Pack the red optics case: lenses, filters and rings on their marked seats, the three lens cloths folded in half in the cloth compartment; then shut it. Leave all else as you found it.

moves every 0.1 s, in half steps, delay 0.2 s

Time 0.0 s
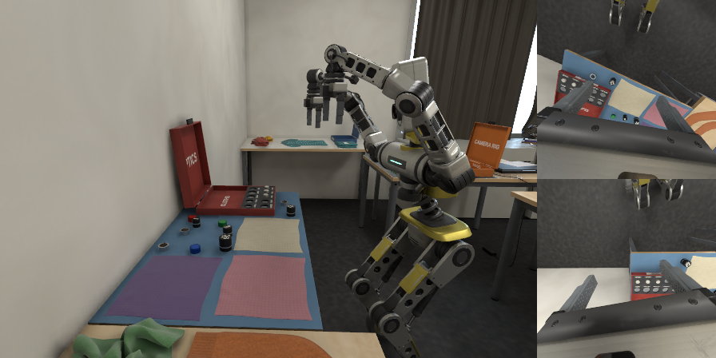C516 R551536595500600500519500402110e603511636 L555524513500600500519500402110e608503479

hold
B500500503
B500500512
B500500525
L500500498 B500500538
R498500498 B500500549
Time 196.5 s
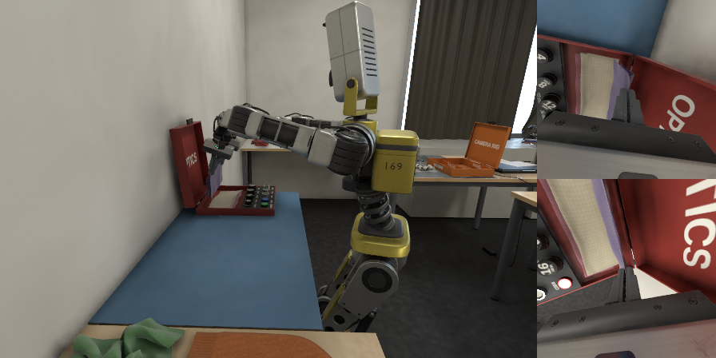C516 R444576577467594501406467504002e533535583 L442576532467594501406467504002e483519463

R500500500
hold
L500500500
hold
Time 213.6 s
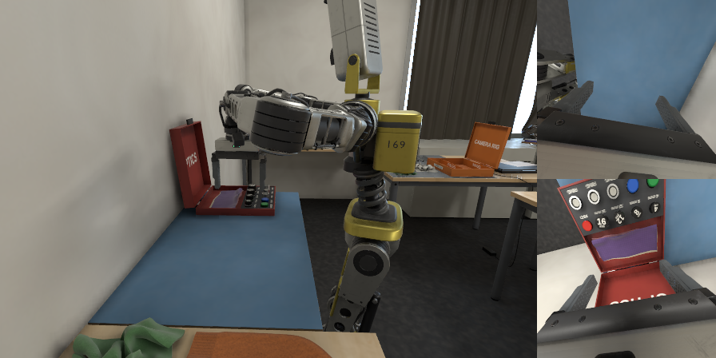C516 R465553555482598500496500400110e537513587 L481560436500600500401500512110e505511369

hold
R496490499500500502472
R490480500501500506500
R480464500501500514500
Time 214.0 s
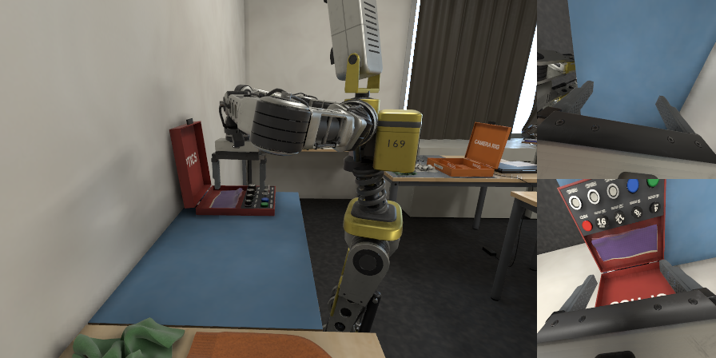C516 R465553555482598500496500400110e537513587 L481560436500600500401500512110e505511369

R471450501500500520500
R464436500500500524500
R457430500501500527500
R453428500501500527500
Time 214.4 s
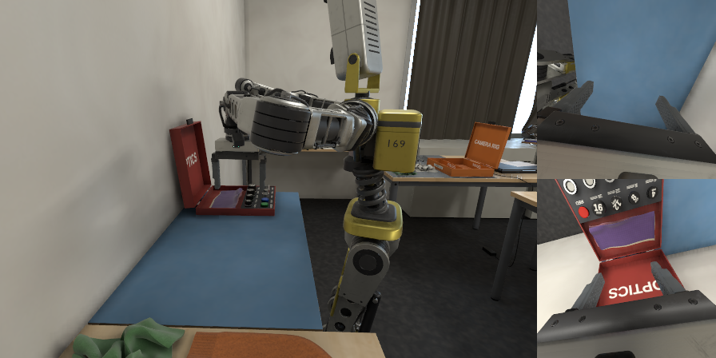C516 R460544555471596501496500400082e537511587 L481560436500600500401500512110e505511369

R449432501501500527500
R441442502502500525500
R433450502500500522500
R427458501500500520500
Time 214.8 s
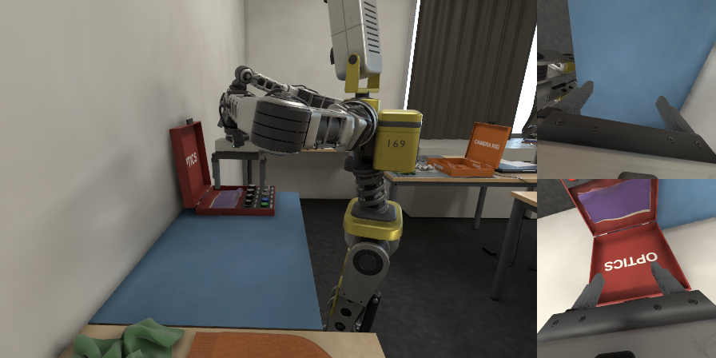C516 R449529555453588502496500400082e536506585 L481560436500600500401500512110e505511369

R425460501501500518500
R431464502501500516500
R441470502501500516500
R457480500500500512500
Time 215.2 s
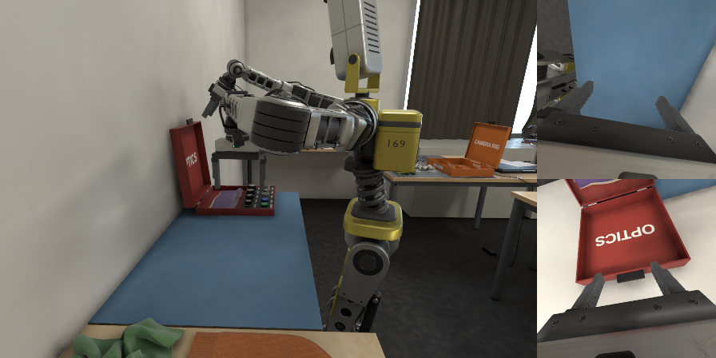C516 R434520556442581502496500400082e530503577 L481560436500600500401500512110e505511369

R473488501501500508500
R489494502
hold
R500498500
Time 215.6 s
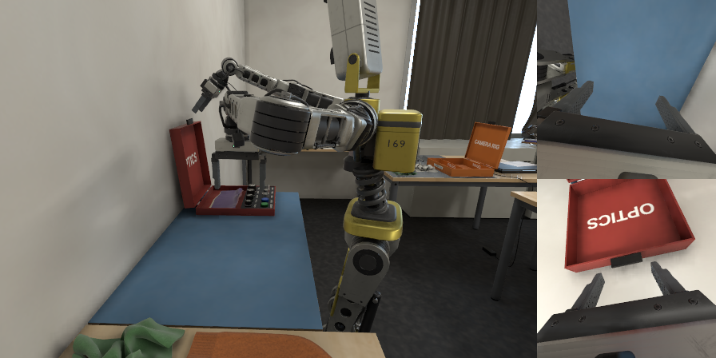C516 R426516556436577502497500400082e526501571 L481560436500600500401500512110e505511369

hold
hold
R496506499500500500508
R490514500
R479526502
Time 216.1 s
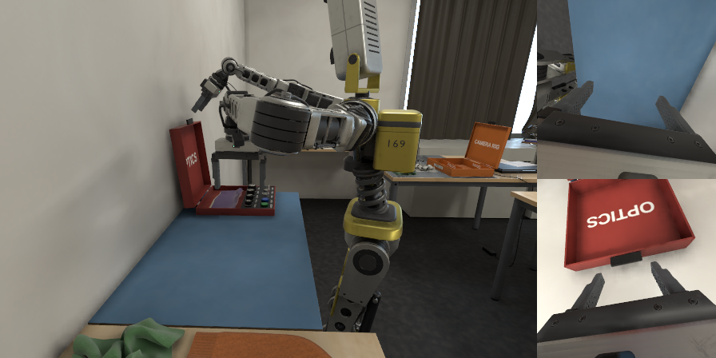C516 R426516556436576502497500400082e526501571 L481560436500600500401500512110e505511369

R471536503
R467540500
R469538501
R476528500498500500500
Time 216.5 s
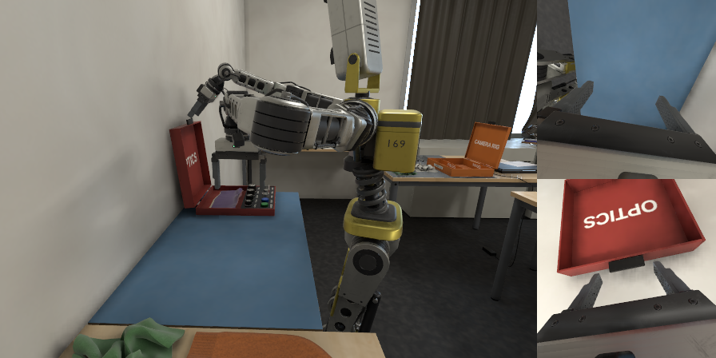C516 R421522556436577502497500400090e524503568 L481560436500600500401500512110e505511369

R484518499
R494508501500500500500
hold
hold
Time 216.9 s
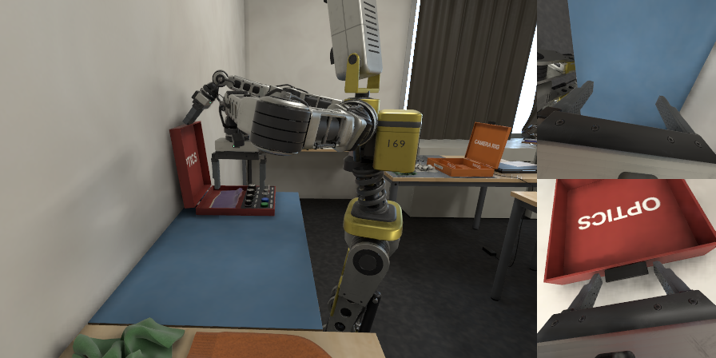C516 R417528556436577502497499400090e521505563 L481560436500600500401500512110e505511369

hold
R500500500500500500494
hold
R500498500500500500494
hold
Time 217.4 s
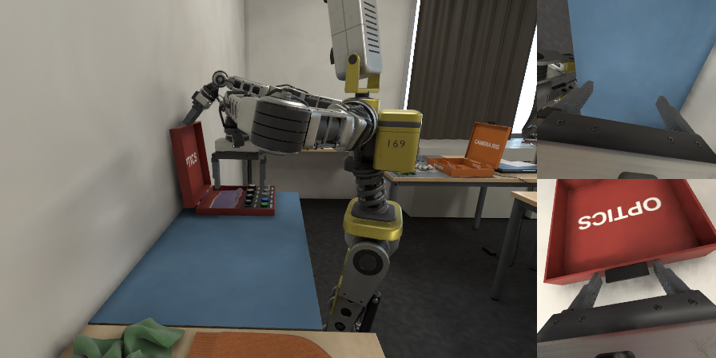C516 R417528557436577502497500400085e521506562 L481560436500600500401500512110e505511369

R500500500500500500494
hold
R500500500500500500494
hold
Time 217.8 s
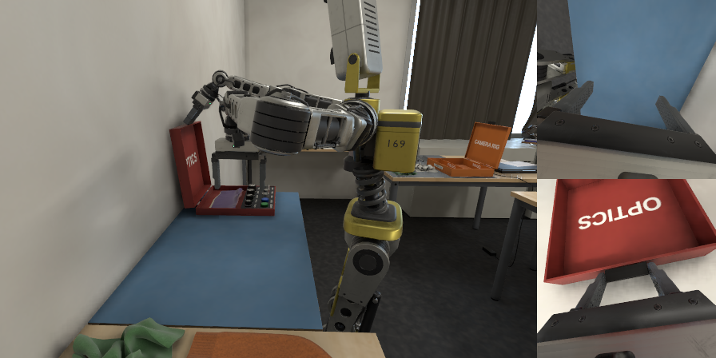C516 R417528557436577502497500400073e521505562 L481560436500600500401500512110e505511369

R500500500500500500494
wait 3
R506498501
R514498500
R526496501500500498500
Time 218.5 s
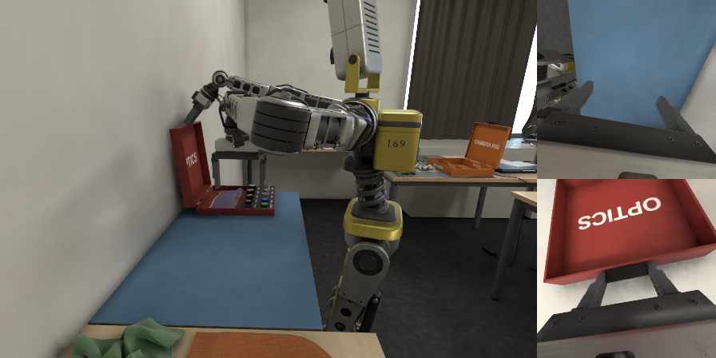C516 R417528556436577502497500400070e521506562 L481560436500600500401500512110e505511369

R539496499499500496500
R549496499499500494500
R557498498499500494500
R561500499499500494500
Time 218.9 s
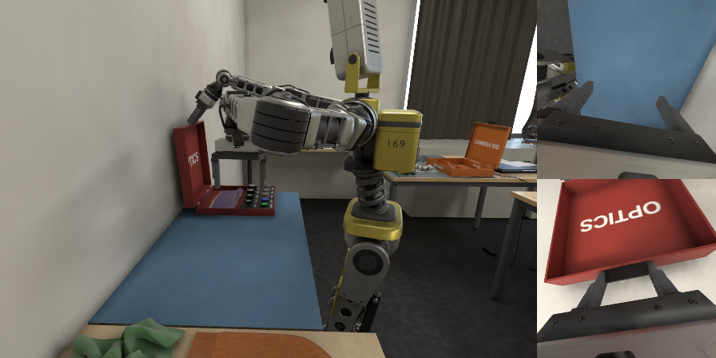C516 R421527556437577502497500400070e524506569 L481560436500600500401500512110e505511369

R561502499499500494500
R559504498499500494500
R557506498499500494500
R557508498499500494500
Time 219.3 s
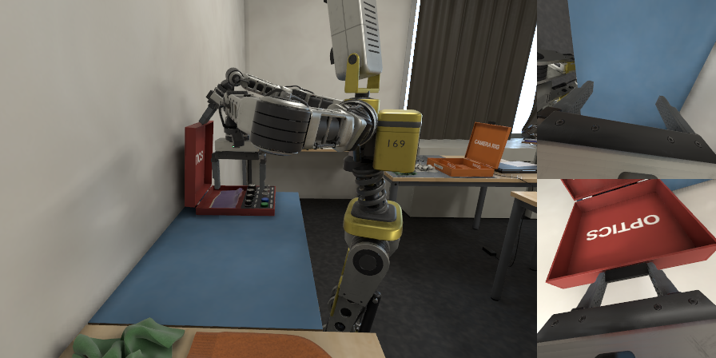C516 R434527556439579502496500400070e531506579 L481560436500600500401500512110e505511369

R557508498499500494500
R557512498499500494500
R555512498499500494500
R555516498499500494500
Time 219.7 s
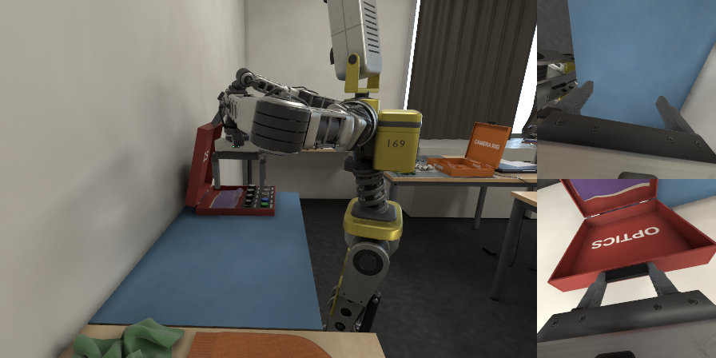C516 R446529556442581502496500400070e538507587 L481560436500600500401500512110e505511369

R553516497499500494500
R555520498499500492500
R553520497499500492500
R553522497499500494500
